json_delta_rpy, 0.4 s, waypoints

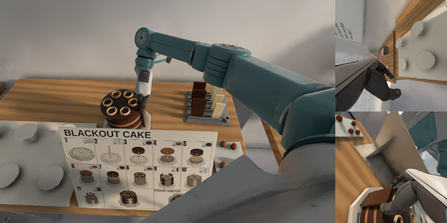R 503 -165 1007, 12 21 -97, -85 52 1, 33, tips 15 14 124, 15 79 125, 7 45 63. L 472 409 1052, -14 48 -87, -97 -26 1, 21, tips 15 -22 124, 16 -72 126, 6 -43 74. Base. Head -31 52. Camera 97 -38 1485, 53 -31 -79, -51 -86 0

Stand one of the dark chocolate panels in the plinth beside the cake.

{"right": {"position": {"x": 0.1, "y": 2.5, "z": -8.8}, "rotation": {"roll": -1.6, "pitch": 0.0, "yaw": 0.0}, "grip": 0.18, "thumb": {"thumb_x": 1.7, "thumb_y": 16.7, "thumb_z": -2.3}, "index": {"index_x": 1.8, "index_y": -16.1, "index_z": -2.8}, "middle": {"middle_x": 0.0, "middle_y": -0.4, "middle_z": 0.3}}, "left": {"position": {"x": 0.0, "y": -0.2, "z": 0.0}, "thumb": {"thumb_x": 0.1, "thumb_y": 0.1, "thumb_z": 0.0}, "index": {"index_x": -0.1, "index_y": 0.2, "index_z": 0.0}, "middle": {"middle_x": 0.0, "middle_y": -0.6, "middle_z": -0.4}}, "base": {"forward": 0.1, "left": 0.0, "turn_left": 0.0}}
